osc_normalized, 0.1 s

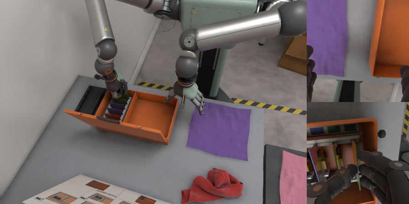R 441 -379 74, -15 0 -99, -99 -1 15, 1, tips 0 -10 146, 23 9 147, 0 9 147, -23 9 147. L 483 -50 155, 0 0 -100, 0 -100 0, 126, tips 0 76 145, 23 -74 147, 0 -74 147, -23 -74 147. Base. Camera 959 26 896, -51 -23 -83, -29 95 -9

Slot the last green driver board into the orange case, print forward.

[0.000, 0.000, 0.000, 0.000, 0.000, 0.000, 0.92, 0.000, -0.017, 0.000, 0.000, 0.014, 0.000, 0.000, 0.021, 0.000, 0.000, 0.014, 0.000, 0.000, 0.000, 0.000, 0.000, 0.000, 0.000, -1.00, 0.000, 0.000, 0.000, 0.000, 0.000, 0.000, 0.000, 0.000, 0.000, 0.000, 0.000, 0.000, 0.000, 0.000, 0.000]
